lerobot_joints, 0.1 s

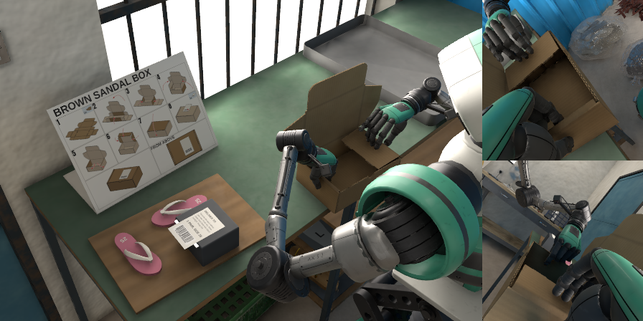R joints -3 39 10 106 112 -84 -77, 364 -212 913, 6 59 -80, 9 80 59, 37, tips 13 4 126, 21 56 125, 4 56 125, -12 57 121, -28 97 106. L joints 41 29 -48 108 71 -80 -41, 386 -1 878, 1 1 -100, 11 99 1, 0, tips 16 -40 122, 18 -58 123, 6 -46 63, -10 -43 56, -22 -41 51. Torso joints 278. Base. Camera -190 792 1867, 54 -48 -69, -66 -75 1
{"right_j1.pos": -3.2, "right_j2.pos": 39.1, "right_j3.pos": 9.6, "right_j4.pos": 106.0, "right_j5.pos": 112.5, "right_j6.pos": -84.4, "right_j7.pos": -77.1, "right_grip.pos": 38, "right_thumb_x.pos": 12.8, "right_thumb_y.pos": 4.1, "right_thumb_z.pos": 125.8, "right_index_x.pos": 20.9, "right_index_y.pos": 55.6, "right_index_z.pos": 125.4, "right_middle_x.pos": 4.0, "right_middle_y.pos": 56.0, "right_middle_z.pos": 125.3, "right_ring_x.pos": -12.3, "right_ring_y.pos": 57.4, "right_ring_z.pos": 121.3, "right_little_x.pos": -28.5, "right_little_y.pos": 97.2, "right_little_z.pos": 106.1, "left_j1.pos": 40.8, "left_j2.pos": 29.3, "left_j3.pos": -48.4, "left_j4.pos": 107.9, "left_j5.pos": 70.9, "left_j6.pos": -79.5, "left_j7.pos": -40.8, "left_grip.pos": 0, "left_thumb_x.pos": 16.1, "left_thumb_y.pos": -40.5, "left_thumb_z.pos": 122.5, "left_index_x.pos": 17.6, "left_index_y.pos": -58.4, "left_index_z.pos": 123.4, "left_middle_x.pos": 6.5, "left_middle_y.pos": -45.5, "left_middle_z.pos": 62.8, "left_ring_x.pos": -9.7, "left_ring_y.pos": -42.8, "left_ring_z.pos": 55.7, "left_little_x.pos": -21.8, "left_little_y.pos": -41.3, "left_little_z.pos": 51.0, "t1.pos": 277.7, "forward.pos": 0.0, "left.pos": 0.0, "turn_left.pos": 0.0}

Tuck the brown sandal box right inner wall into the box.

{"right_j1.pos": -2.8, "right_j2.pos": 38.9, "right_j3.pos": 9.2, "right_j4.pos": 105.7, "right_j5.pos": 112.4, "right_j6.pos": -84.3, "right_j7.pos": -77.2, "right_grip.pos": 23, "right_thumb_x.pos": 9.3, "right_thumb_y.pos": 8.9, "right_thumb_z.pos": 125.0, "right_index_x.pos": 21.0, "right_index_y.pos": 56.0, "right_index_z.pos": 125.6, "right_middle_x.pos": 4.0, "right_middle_y.pos": 56.6, "right_middle_z.pos": 125.5, "right_ring_x.pos": -12.3, "right_ring_y.pos": 57.2, "right_ring_z.pos": 121.3, "right_little_x.pos": -28.2, "right_little_y.pos": 97.7, "right_little_z.pos": 106.1, "left_j1.pos": 40.3, "left_j2.pos": 29.2, "left_j3.pos": -49.0, "left_j4.pos": 107.1, "left_j5.pos": 70.5, "left_j6.pos": -79.1, "left_j7.pos": -41.4, "left_grip.pos": 0, "left_thumb_x.pos": 19.2, "left_thumb_y.pos": -67.3, "left_thumb_z.pos": 109.2, "left_index_x.pos": 20.4, "left_index_y.pos": -34.1, "left_index_z.pos": 111.7, "left_middle_x.pos": 6.5, "left_middle_y.pos": -45.5, "left_middle_z.pos": 62.9, "left_ring_x.pos": -9.9, "left_ring_y.pos": -42.2, "left_ring_z.pos": 56.1, "left_little_x.pos": -21.4, "left_little_y.pos": -41.3, "left_little_z.pos": 51.0, "t1.pos": 277.2, "forward.pos": 0.0, "left.pos": 0.1, "turn_left.pos": 0.0}
